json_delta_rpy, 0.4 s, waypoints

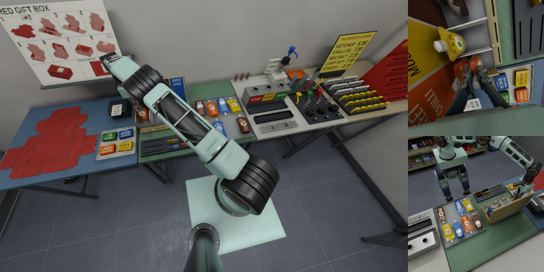R 608 385 138, 2 0 -100, -100 -2 -2, 11. Base. Camera -15 121 757, 49 -10 -87, -20 -98 0

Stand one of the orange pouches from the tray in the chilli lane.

{"arm": {"position": {"x": -0.2, "y": -0.5, "z": -3.3}, "rotation": {"roll": 0.0, "pitch": 0.0, "yaw": -1.0}, "grip": 0.18}, "base": {"forward": 0.0, "left": 0.1, "turn_left": 0.0}}
